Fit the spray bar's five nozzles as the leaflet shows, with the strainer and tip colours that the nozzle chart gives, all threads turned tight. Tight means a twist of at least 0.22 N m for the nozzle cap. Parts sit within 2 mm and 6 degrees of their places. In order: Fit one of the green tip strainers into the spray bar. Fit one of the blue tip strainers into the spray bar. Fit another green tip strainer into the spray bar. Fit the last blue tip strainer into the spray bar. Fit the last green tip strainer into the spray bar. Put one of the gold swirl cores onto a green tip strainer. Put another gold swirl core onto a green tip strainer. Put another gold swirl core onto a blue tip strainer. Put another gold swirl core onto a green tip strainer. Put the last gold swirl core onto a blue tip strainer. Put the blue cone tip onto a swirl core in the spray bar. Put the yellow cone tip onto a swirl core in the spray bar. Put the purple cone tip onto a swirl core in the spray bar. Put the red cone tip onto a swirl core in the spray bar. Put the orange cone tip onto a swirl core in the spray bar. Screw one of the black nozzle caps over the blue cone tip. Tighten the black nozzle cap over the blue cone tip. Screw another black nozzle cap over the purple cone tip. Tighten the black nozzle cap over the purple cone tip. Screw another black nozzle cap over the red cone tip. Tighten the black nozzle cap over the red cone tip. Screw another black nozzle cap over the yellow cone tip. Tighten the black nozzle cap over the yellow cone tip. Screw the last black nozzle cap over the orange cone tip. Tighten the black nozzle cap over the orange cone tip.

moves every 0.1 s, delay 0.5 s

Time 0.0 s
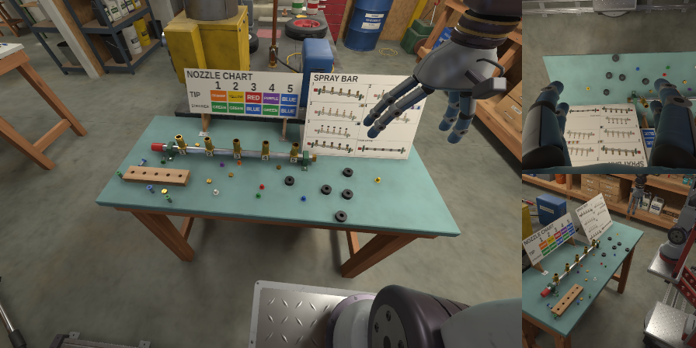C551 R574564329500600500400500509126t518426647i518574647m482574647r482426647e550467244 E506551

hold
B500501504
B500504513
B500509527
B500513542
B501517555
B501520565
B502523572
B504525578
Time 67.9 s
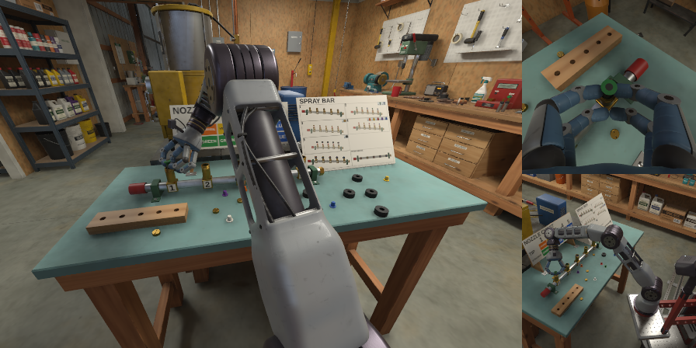C528 R431571395457571444417494556011t518486629i518513630m482508629r482492629e493505345 E453527

Rt500507498m500501500r500499500
hold
hold
hold
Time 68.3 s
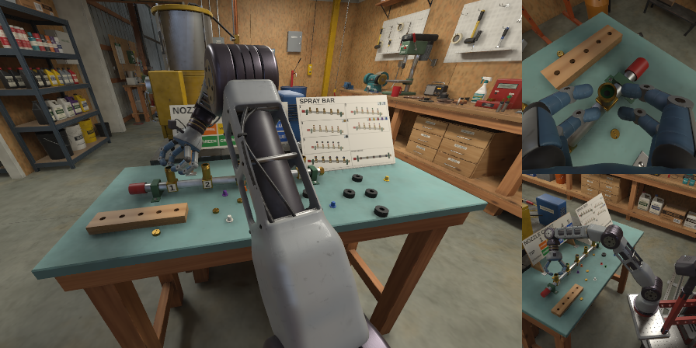C528 R431571395457571444417494556038t518471633i518524630m482521631r482479631e493505345 E453527

hold
hold
R500495502507493498500t500496500i500504500m500504500r500496500
R499491505515485495500t500494500i500506500m500506500r500494500
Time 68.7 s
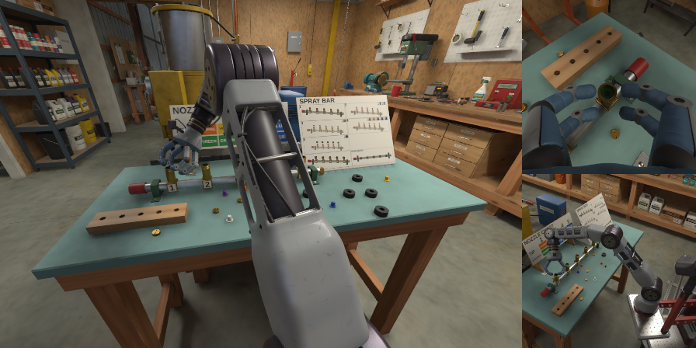C528 R431571395457571444417494556029t518477630i518522630m482522631r482478631e493505345 E453527

R499495511525475492500t500495500m500506500r500494500
R501506518532468491500
R503516522536463491500
R504521523537463491500
R504526523534467493500
R505527521529473497500
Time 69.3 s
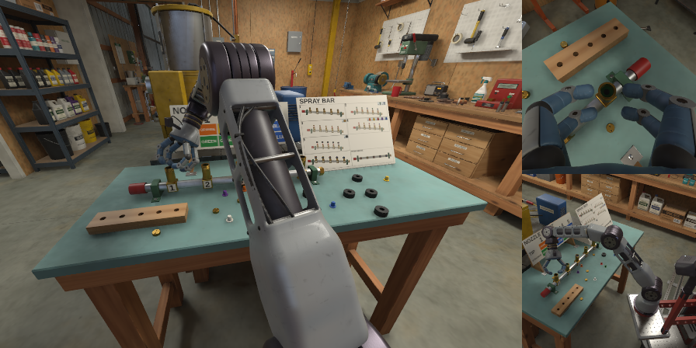C528 R431569396467580449410491543037t518473630i518526630m482526631r482474631e492504343 E453527

R504523515519481499500
R503515508511489500500
R501508504506495500500
R501504502
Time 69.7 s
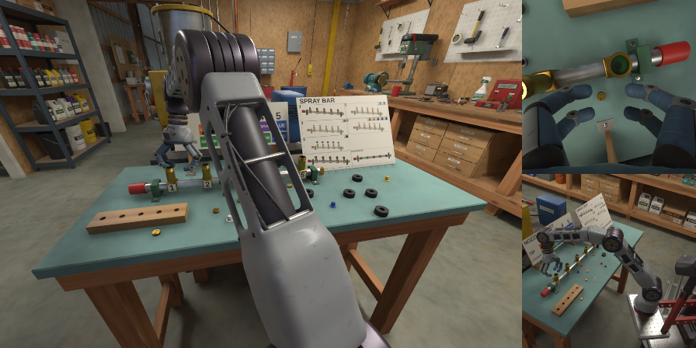C528 R433578407496599489401495486041t518471630i518528630m482529631r482471631e485500335 E453527

hold
hold
hold
R500506500t500504500i500498500m500498500r500502500
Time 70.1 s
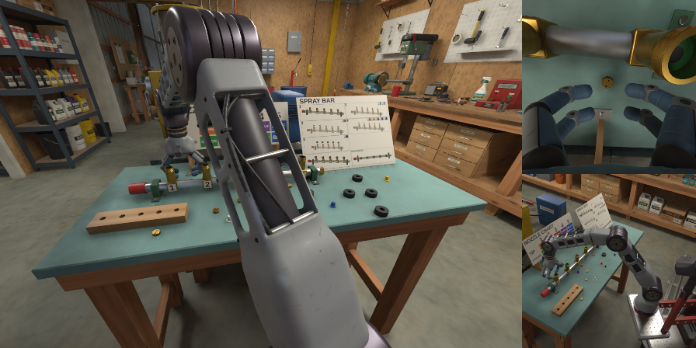C528 R434584412497600507406500467041t518471630i518528630m482529631r482471631e486497331 E453527

R499512501t500508500i500495500m500495500r500505500
R499515501t500511500i500492500m500491500r500509500
R499512501t500510500i500489500m500489500r500511500
R500507500t500507500i500488500m500488500r500512500
R500504500t500505500i500490500m500495500r500505500
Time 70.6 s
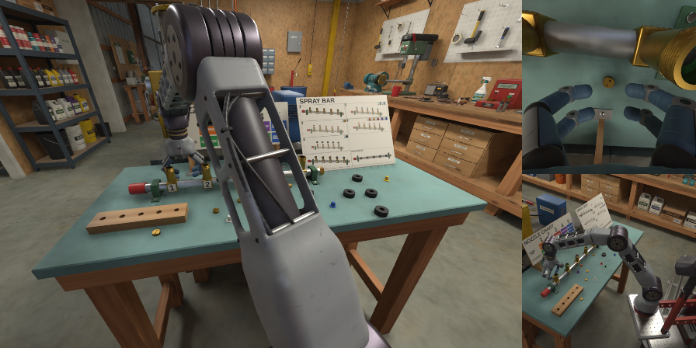C528 R434585412497600508406500467040t518472630i518528630m482528631r482472631e486497331 E453527

Rt500504500i500495500m500495500r500505500
Rt500495499i500499499m500499499r500501499
Rt500497498i500495497m500495497r500505497
hold
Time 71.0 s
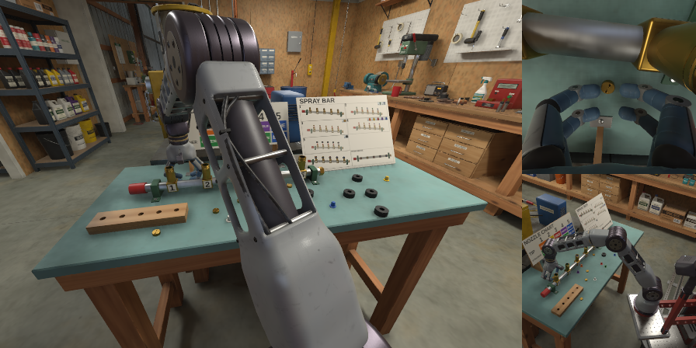C528 R434590413497600508406500467021t518483631i518520631m482519631r482481631e485498332 E453527

Rt500503499i500493498m500493498r500507498
Ri500495499m500496499r500504499
Rm500497500r500503500
Rt500504499i500495498m500498500r500502500
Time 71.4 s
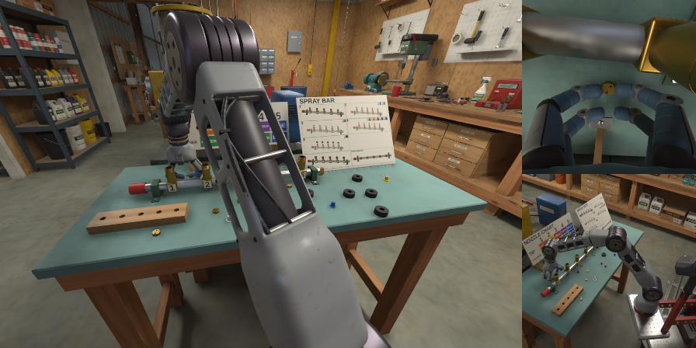C528 R434591413497600508406500467016t518482630i518514630m482513630r482487630e485498332 E453527

hold
R500498500
R500494500
R500484498t500506498i500491497m500496499r500504499
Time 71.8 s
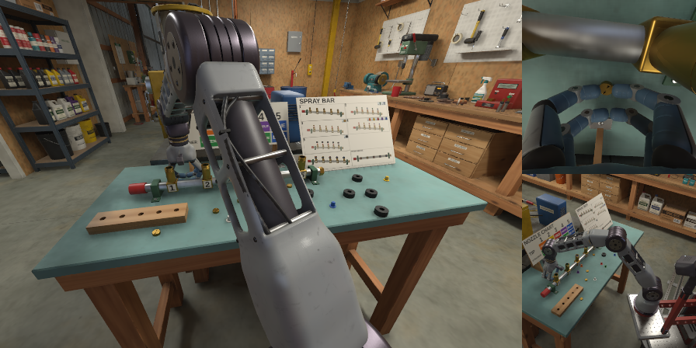C528 R434590413497600508406500467013t518483630i518512630m482508628r482492628e485498332 E453527

R499472496501500501500
R498461493502500501500t500507497i500489495m500494498r500506498
R496455490503500501500i500490495m500496498r500504498
R494453487503500501500t500505498i500492496m500498499r500502499
R493455483504500501500i500493497m500499500r500501500
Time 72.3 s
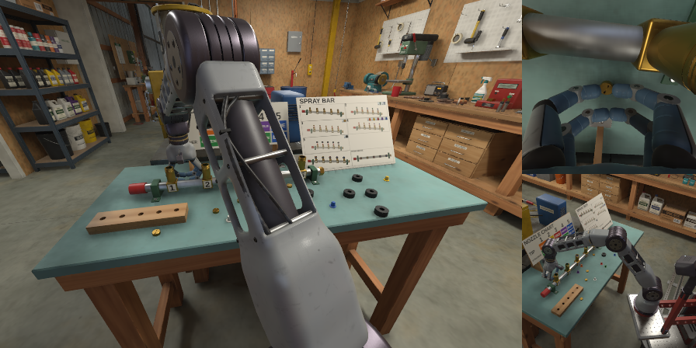C528 R434589413497600508406500467013t518483630i518512630m482507628r482493628e485498332 E453527

R492466479504500501500t500504498i500494497m500500501r500500501
R491481477505500502500t500503498i500495497
R492496480504500501500t500503499m500501500r500499500
R495502486503500501500t500502499i500496498
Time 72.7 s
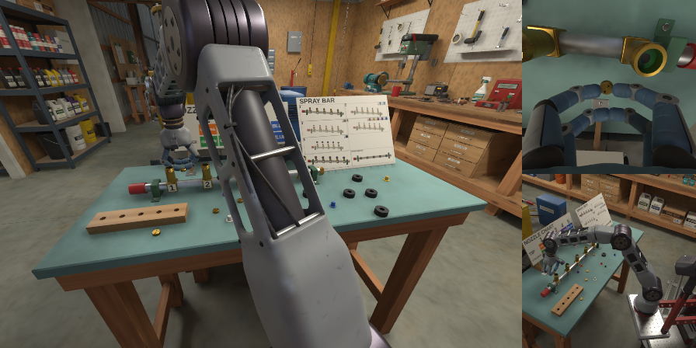C528 R433571409496599512406500467012t518483631i518512631m482506629r482494629e489492324 E453527

R497503492
R498502497
R499501499
Ri500497498
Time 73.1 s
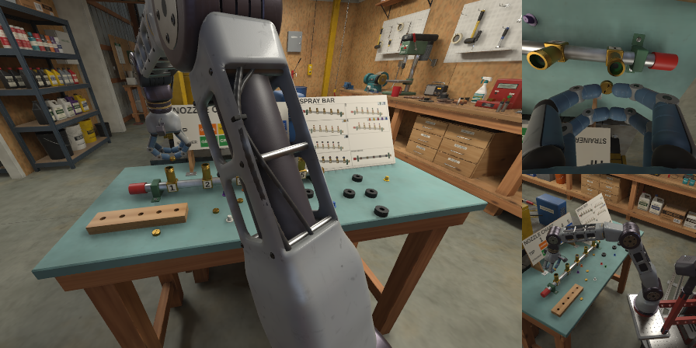C528 R429561401494598518406500467012t518483631i518512632m482507630r482493630e491486315 E453527

Rm500501500
Rr500499500
hold
Ri500496498m500499500r500500501
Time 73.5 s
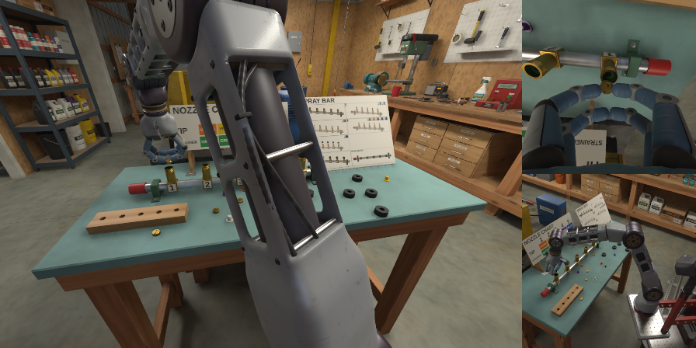C528 R428562399493598519406500467013t518483631i518512632m482508630r482492630e492486313 E453527

Rt500503499i500495498r500501500
R500501500t500504498i500494497m500498499r500502499
R499505498500500499500
R498509497t500503499i500495498m500499500r500501500
R498509497500500499500i500496498m500500501
R500506498r500500501
